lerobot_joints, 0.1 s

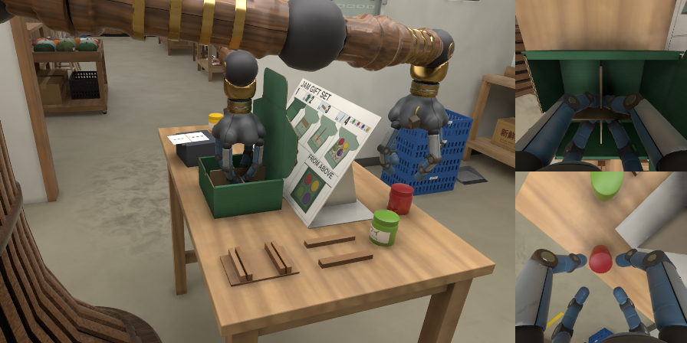R joints 16 82 -90 44 84 -85 -61, 904 -166 125, 0 0 -100, 1 100 0, 75, tips 0 -47 179, 47 0 179, 0 47 179, -47 0 179. L joints 27 83 -108 117 75 -77 -42, 518 5 59, 0 0 -100, 71 71 0, 8, tips 0 13 178, 14 0 178, 0 -14 178, -14 0 178. Torso joints 335. Base. Camera 254 -880 505, 31 85 -42, 95 -32 4
{"right_j1.pos": 16.2, "right_j2.pos": 82.4, "right_j3.pos": -89.8, "right_j4.pos": 44.5, "right_j5.pos": 84.3, "right_j6.pos": -84.6, "right_j7.pos": -61.0, "right_grip.pos": 38, "right_thumb_x.pos": 0.0, "right_thumb_y.pos": -47.2, "right_thumb_z.pos": 178.9, "right_index_x.pos": 47.3, "right_index_y.pos": 0.3, "right_index_z.pos": 178.7, "right_middle_x.pos": -0.1, "right_middle_y.pos": 47.3, "right_middle_z.pos": 179.1, "right_ring_x.pos": -46.7, "right_ring_y.pos": 0.3, "right_ring_z.pos": 178.6, "left_j1.pos": 26.9, "left_j2.pos": 83.3, "left_j3.pos": -108.4, "left_j4.pos": 117.2, "left_j5.pos": 75.0, "left_j6.pos": -77.1, "left_j7.pos": -41.8, "left_grip.pos": 4, "left_thumb_x.pos": 0.0, "left_thumb_y.pos": 13.4, "left_thumb_z.pos": 178.3, "left_index_x.pos": 13.5, "left_index_y.pos": 0.0, "left_index_z.pos": 178.3, "left_middle_x.pos": -0.3, "left_middle_y.pos": -13.8, "left_middle_z.pos": 178.1, "left_ring_x.pos": -13.7, "left_ring_y.pos": -0.2, "left_ring_z.pos": 178.4, "t1.pos": 335.2, "forward.pos": 0.0, "left.pos": 0.0, "turn_left.pos": 0.0}

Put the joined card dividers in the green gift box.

{"right_j1.pos": 16.2, "right_j2.pos": 82.4, "right_j3.pos": -89.7, "right_j4.pos": 44.4, "right_j5.pos": 84.3, "right_j6.pos": -84.6, "right_j7.pos": -61.1, "right_grip.pos": 38, "right_thumb_x.pos": 0.0, "right_thumb_y.pos": -46.5, "right_thumb_z.pos": 178.8, "right_index_x.pos": 47.4, "right_index_y.pos": 0.3, "right_index_z.pos": 178.7, "right_middle_x.pos": -0.1, "right_middle_y.pos": 46.9, "right_middle_z.pos": 179.0, "right_ring_x.pos": -46.0, "right_ring_y.pos": 0.3, "right_ring_z.pos": 178.6, "left_j1.pos": 26.9, "left_j2.pos": 83.3, "left_j3.pos": -108.4, "left_j4.pos": 117.2, "left_j5.pos": 74.9, "left_j6.pos": -77.1, "left_j7.pos": -41.8, "left_grip.pos": 5, "left_thumb_x.pos": 0.0, "left_thumb_y.pos": 14.9, "left_thumb_z.pos": 178.3, "left_index_x.pos": 14.2, "left_index_y.pos": 0.0, "left_index_z.pos": 178.1, "left_middle_x.pos": -0.3, "left_middle_y.pos": -14.5, "left_middle_z.pos": 178.0, "left_ring_x.pos": -15.2, "left_ring_y.pos": -0.3, "left_ring_z.pos": 178.4, "t1.pos": 335.1, "forward.pos": 0.0, "left.pos": 0.0, "turn_left.pos": 0.0}
